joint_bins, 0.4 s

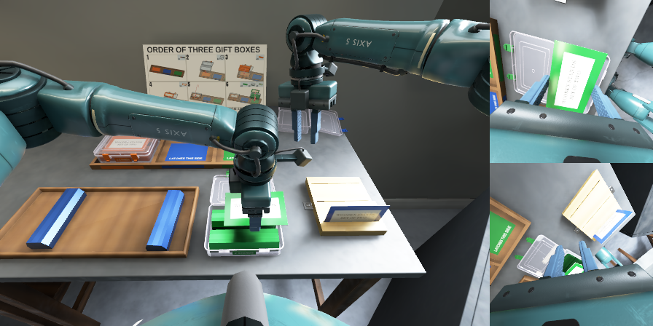R joints 105 18 -107 63 -68 101 -102, 528 -142 173, -23 -13 -96, -55 -80 24, 30. L joints 96 13 -99 106 -94 80 4, 388 -19 92, 11 -2 -99, -99 -2 -11, 80. Torso joints 323. Base. Head 0 43. Camera 112 0 476, 73 0 -68, 0 -100 0

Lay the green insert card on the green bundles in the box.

128 132 128 135 122 116 102 69 126 131 124 122 145 124 117 178 130 128 128 128 128 128
